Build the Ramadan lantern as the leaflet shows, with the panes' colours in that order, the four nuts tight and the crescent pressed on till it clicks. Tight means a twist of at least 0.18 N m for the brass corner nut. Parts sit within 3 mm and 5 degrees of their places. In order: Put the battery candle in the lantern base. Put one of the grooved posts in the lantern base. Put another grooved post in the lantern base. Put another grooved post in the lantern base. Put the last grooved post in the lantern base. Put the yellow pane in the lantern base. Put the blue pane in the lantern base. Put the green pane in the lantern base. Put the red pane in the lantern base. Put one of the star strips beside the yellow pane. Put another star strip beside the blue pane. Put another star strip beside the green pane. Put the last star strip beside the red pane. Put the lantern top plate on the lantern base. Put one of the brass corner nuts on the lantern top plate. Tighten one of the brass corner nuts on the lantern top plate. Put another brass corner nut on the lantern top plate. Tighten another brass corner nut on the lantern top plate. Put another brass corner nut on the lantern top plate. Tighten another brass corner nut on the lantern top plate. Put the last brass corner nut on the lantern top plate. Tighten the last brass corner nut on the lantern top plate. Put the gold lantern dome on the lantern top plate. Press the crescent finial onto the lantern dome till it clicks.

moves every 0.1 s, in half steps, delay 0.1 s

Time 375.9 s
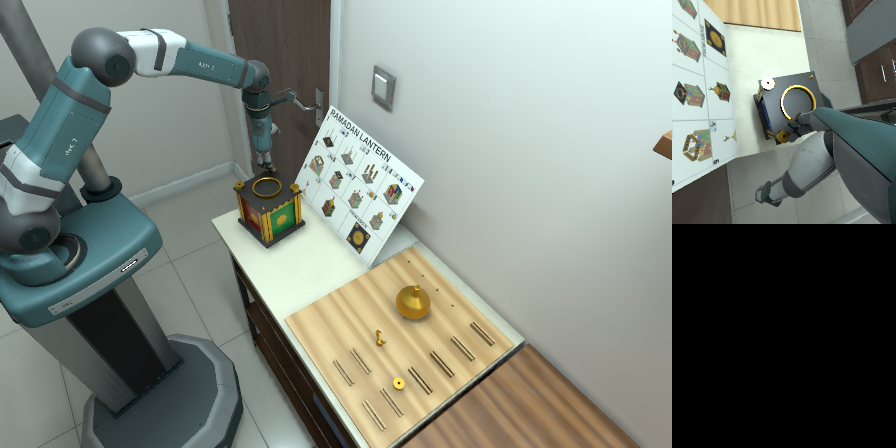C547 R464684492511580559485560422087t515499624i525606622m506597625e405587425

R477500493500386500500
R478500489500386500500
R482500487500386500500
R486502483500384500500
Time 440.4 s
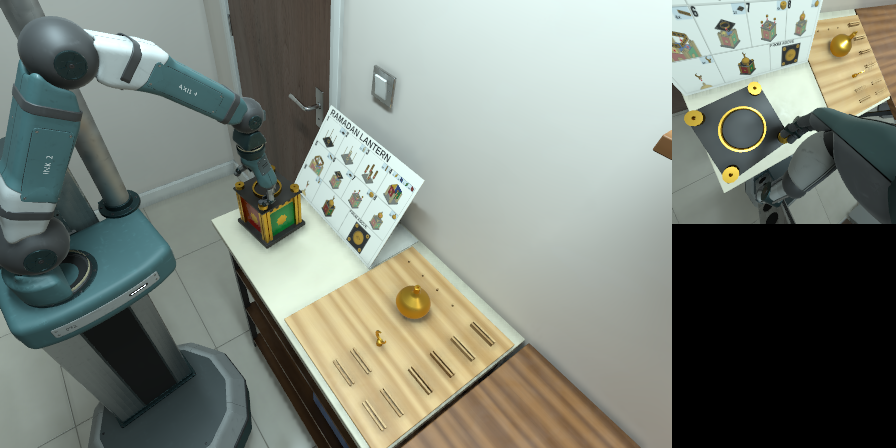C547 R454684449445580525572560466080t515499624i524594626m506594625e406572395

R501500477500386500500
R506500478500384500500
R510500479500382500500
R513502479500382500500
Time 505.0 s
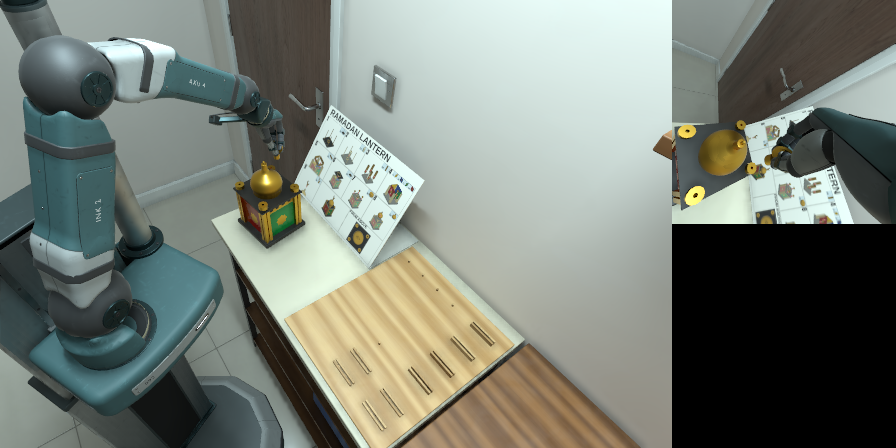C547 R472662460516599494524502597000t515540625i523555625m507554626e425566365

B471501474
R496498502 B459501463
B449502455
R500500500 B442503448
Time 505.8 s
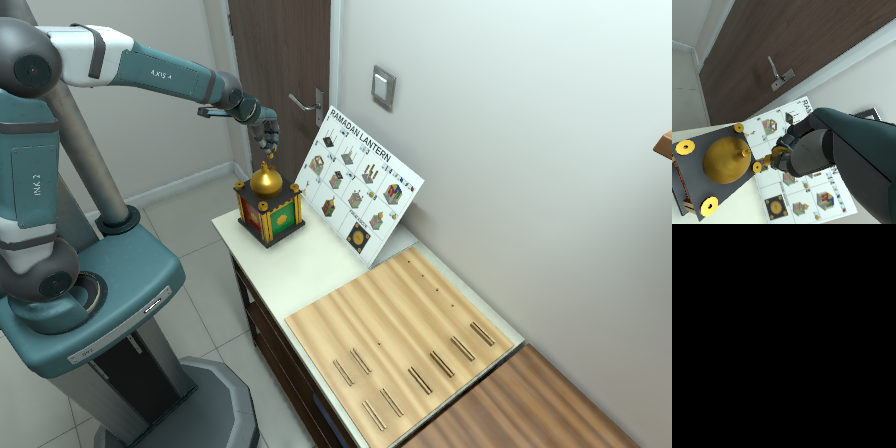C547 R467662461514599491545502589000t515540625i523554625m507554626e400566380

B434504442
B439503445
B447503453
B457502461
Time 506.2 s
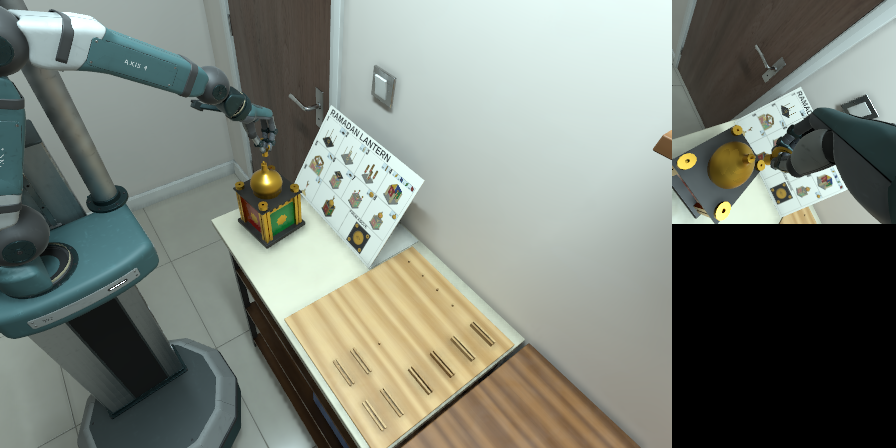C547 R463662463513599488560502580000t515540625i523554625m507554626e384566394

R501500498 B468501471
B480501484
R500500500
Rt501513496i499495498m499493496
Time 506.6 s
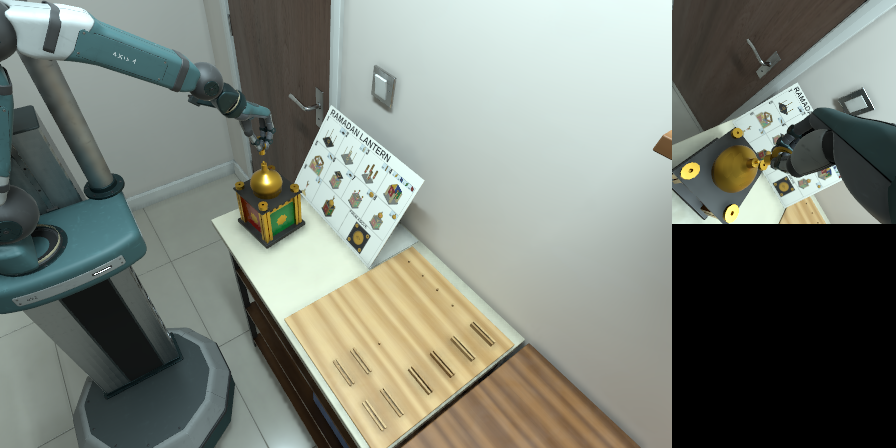C547 R462662465511599487567502575000t515540625i523554625m507554626e376566402

hold
hold
hold
R500512500 B500500500
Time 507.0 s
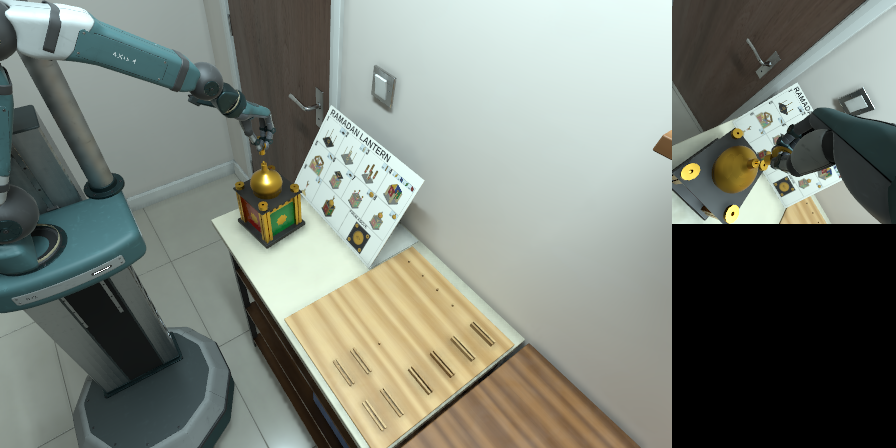C547 R462662465511599487567502575000t515540625i523555625m507554625e376566403

R501524498
R500530500
R499526502
R500522500
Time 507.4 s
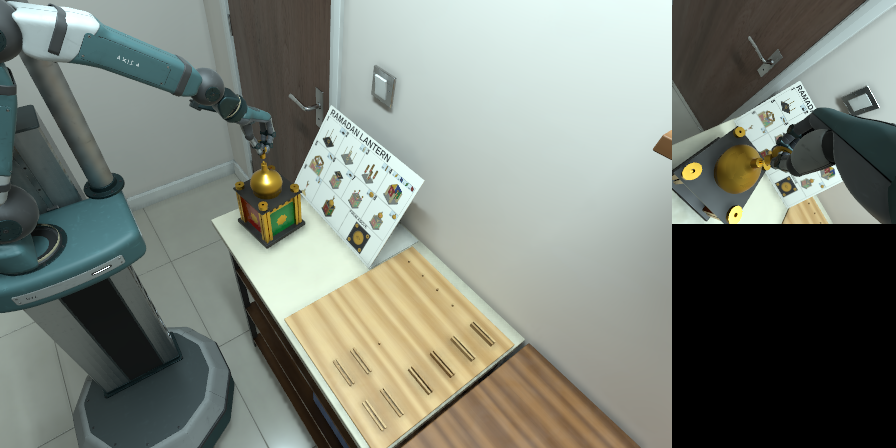C547 R462666465511599487567502575000t515540625i523555625m507554625e378567404

R501516498
R500514500
R499514502
hold
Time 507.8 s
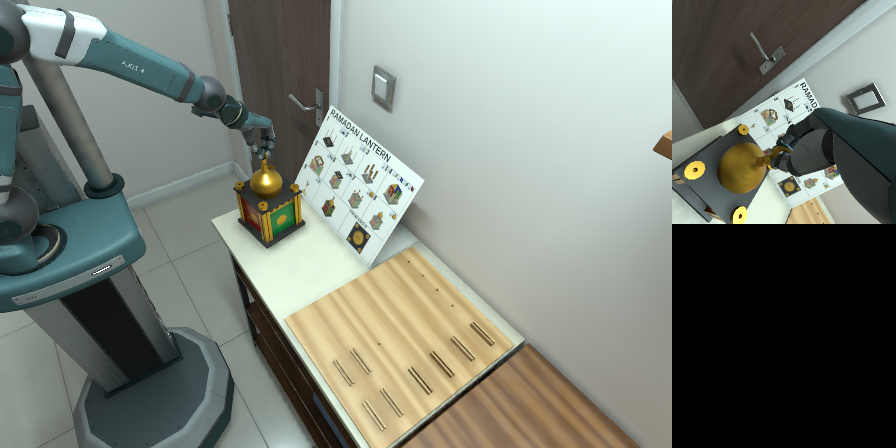C547 R462669465511599487567502575000t515540625i523555625m507554625e379568405

hold
R498502499
hold
hold
hold
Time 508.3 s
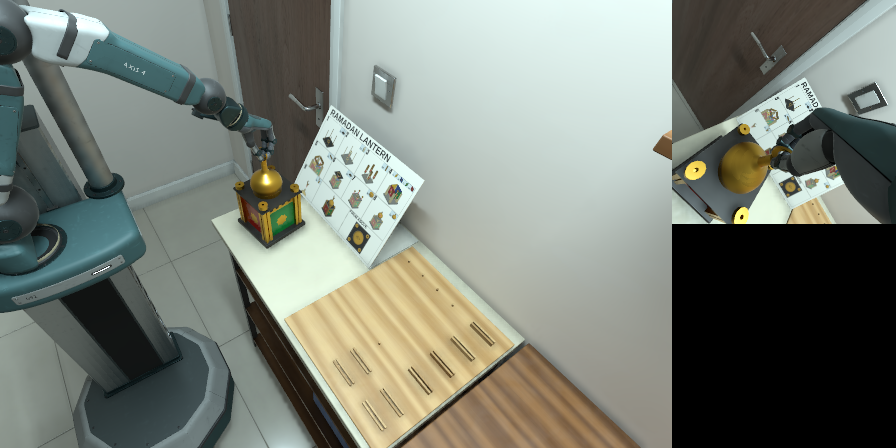C547 R462670465512599487567502575000t515540625i523555625m507554625e380568405

R500504500
R500506500t502513495m499492496
R498508499
R498510499
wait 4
R498506499
R498504499
R498500499
R498496499
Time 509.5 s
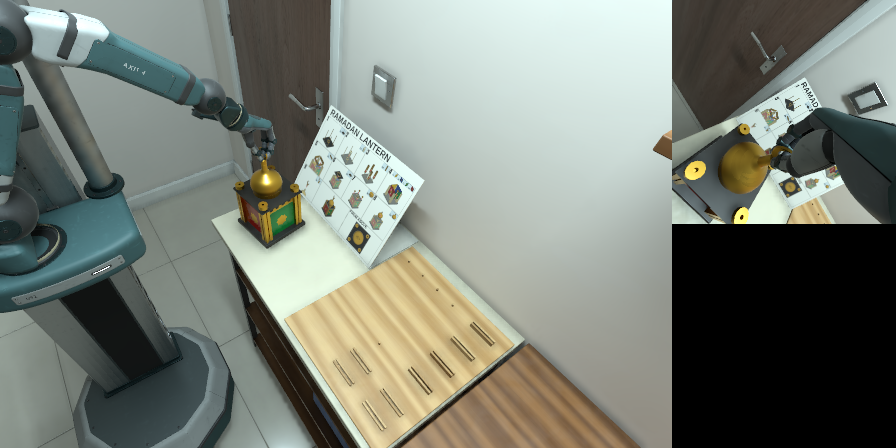C547 R462670465512599487567502575000t515540625i523555625m507554625e380568405

R500494500
R499492502
R499492502
R500494500
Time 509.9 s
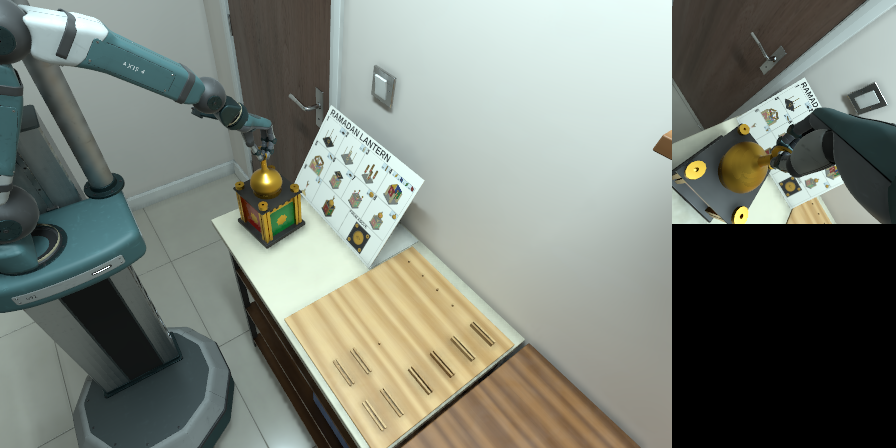C547 R462670465511599487567502575000t516540625i524555625m507554625e379568405

hold
hold
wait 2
R500500500
R500504500
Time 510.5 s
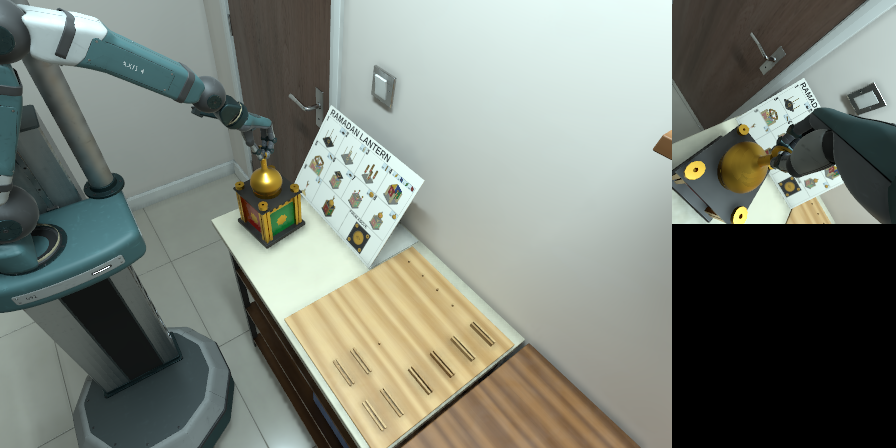C547 R462669465511599487567502575000t516540625i524555625m507554625e379568405

R500506500
R498506499
hold
hold
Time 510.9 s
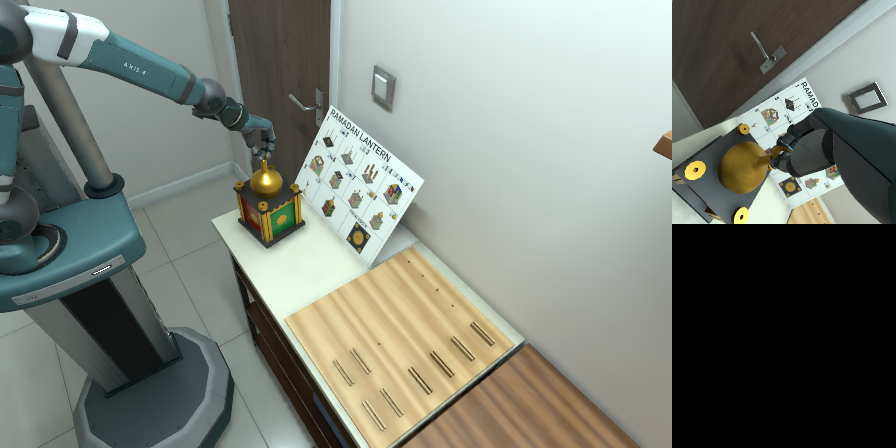C547 R462670465512599487567502575000t516540625i524555625m507554625e380568405

hold
hold
R497502500
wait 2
Rt501506498i499497499m499496498
R498500499t500499500i500499500m500499500
R498498499t500498500i500502500m500502500
R500494500t500496500i500504500m500504500
R500478500t500491500i500509500m500509500
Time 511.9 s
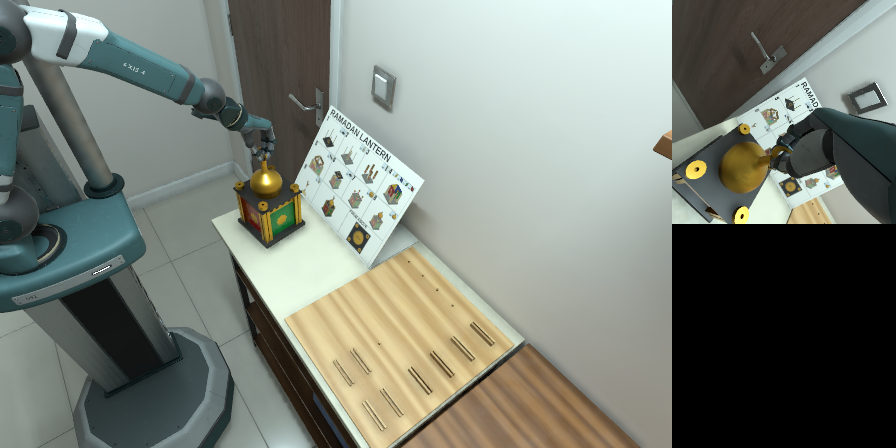C547 R462670465511599487567502575002t515538625i524556625m507555625e380568405

R500460500i500509500m500508500
R500446500t500495500i500503500m500505500
R494440498
R475440483
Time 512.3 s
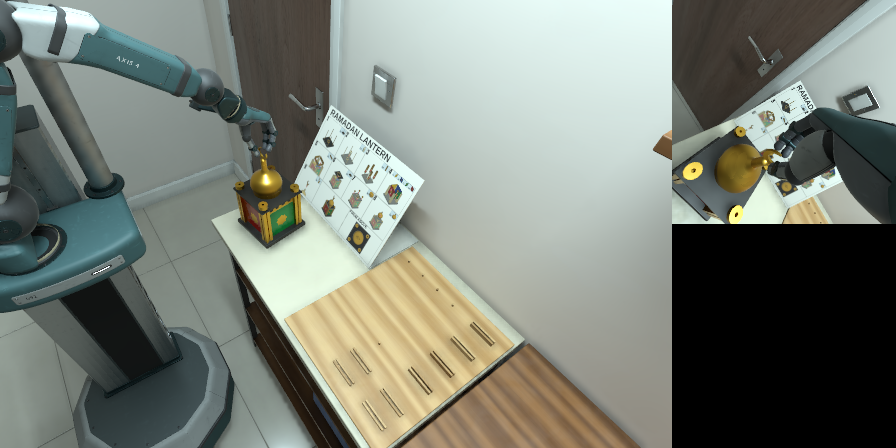C547 R462664465511599487567502575019t515530625i524565625m507563625e377566403

R451448465
R429458447
R419468441
R419478441
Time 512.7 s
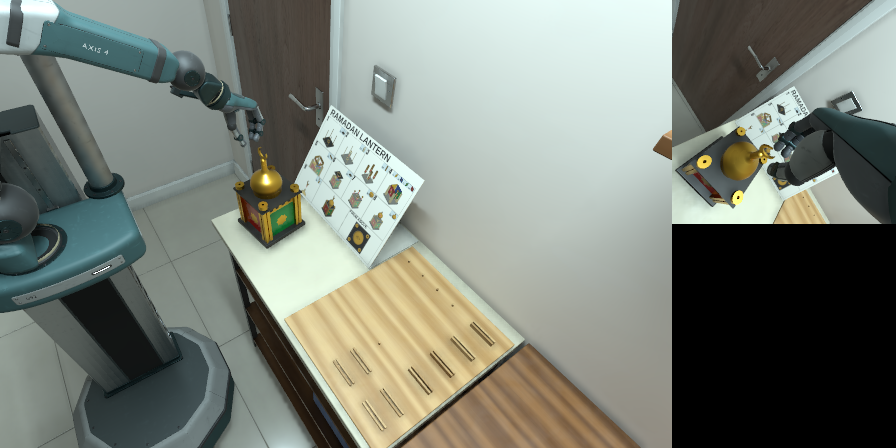C547 R453653459512599488567501575018t515530625i523563625m507564625e365562395

R427488447
R449506461
R473524479
R492522493
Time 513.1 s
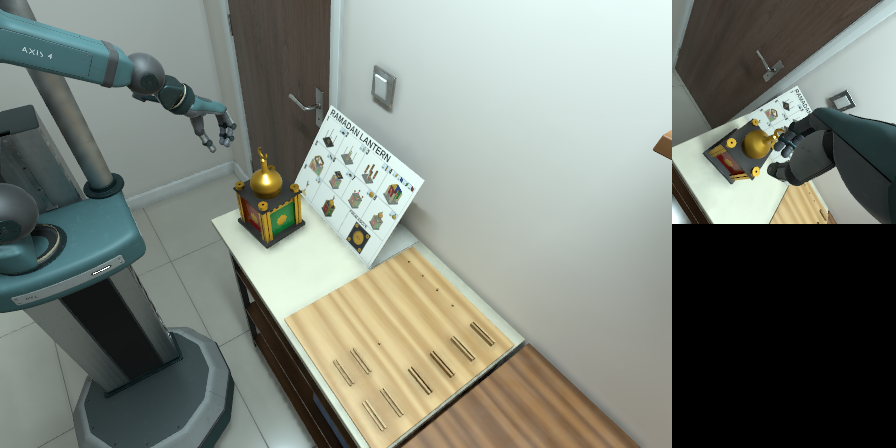C547 R438650448512598488567501575018t515530625i523563625m507564625e351560385

hold
hold
R498500499
hold
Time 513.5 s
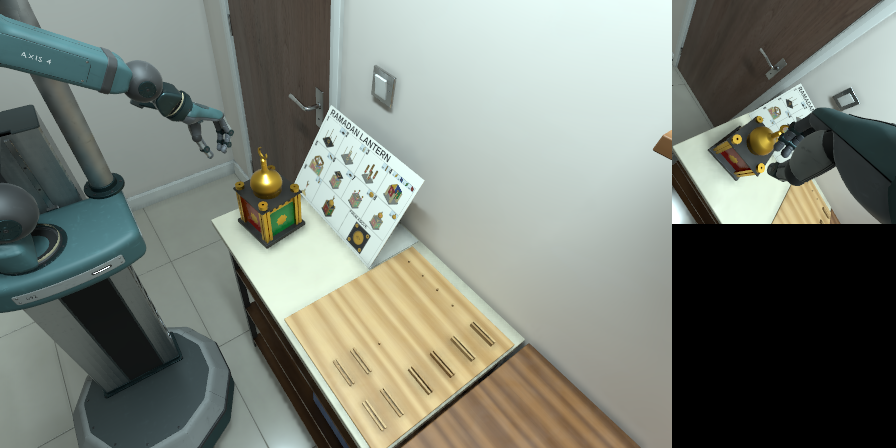C547 R437653447512599487567502575018t515530625i523563625m507564625e351560385

hold
hold
hold
hold
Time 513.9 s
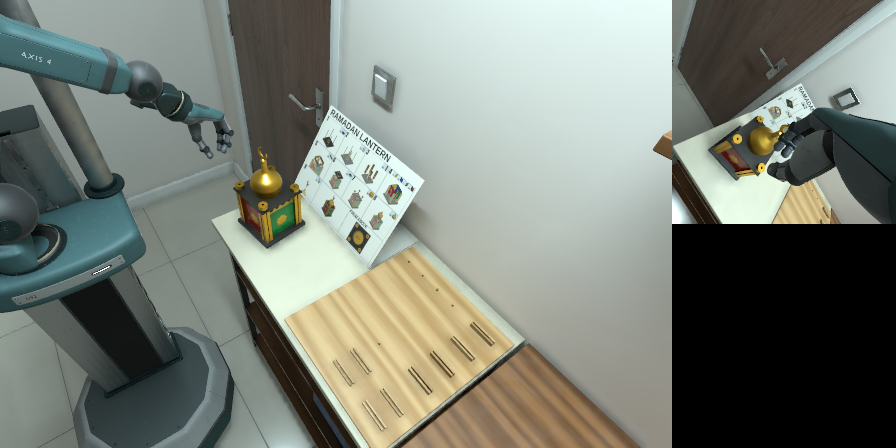C547 R437653447511599487567502575018t515530625i523563625m507564625e351560385

hold
hold
hold
hold
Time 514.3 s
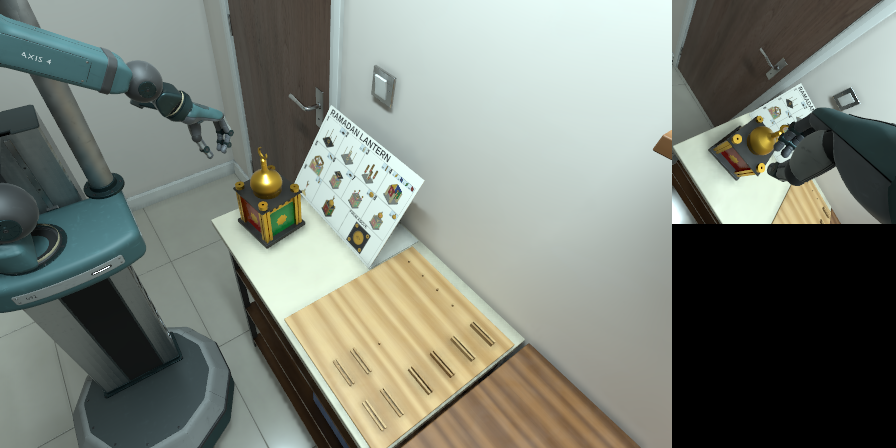C547 R437653447511599487567502575018t515530625i523563625m507564625e351560385

hold
hold
hold
hold
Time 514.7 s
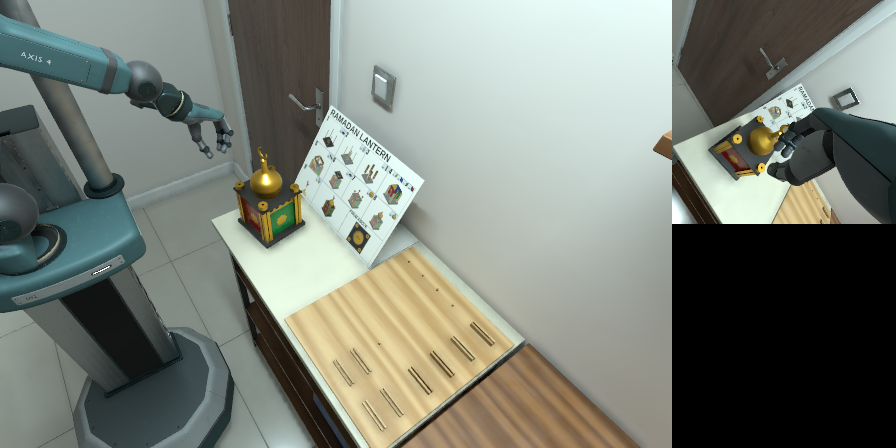C547 R437653447511599487567502575018t515530625i523563625m507564625e351560385

done
